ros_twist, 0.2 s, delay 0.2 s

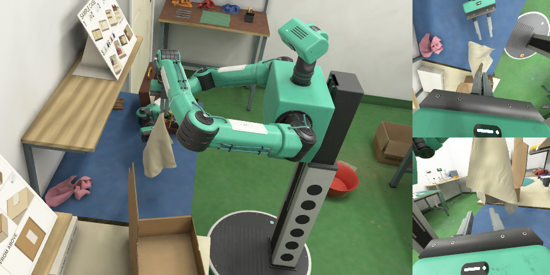R 557 45 924, -50 86 -8, 86 51 0, 39. L 550 110 1149, -1 14 -99, -99 -10 -1, 2. Base. Camera 417 1350 2007, -3 -79 -61, -99 -6 13

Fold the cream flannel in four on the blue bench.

right_twist: {linear: {x: -0.014, y: 0.059, z: -0.004}, angular: {x: 0.00, y: 0.00, z: 0.09}}
right_gripper: {position: 0.039}
left_twist: {linear: {x: 0.000, y: 0.000, z: 0.000}, angular: {x: 0.00, y: 0.00, z: 0.00}}
left_gripper: {position: 0.003}
cmd_vel: {linear: {x: 0.000, y: 0.000}, angular: {z: 0.00}}
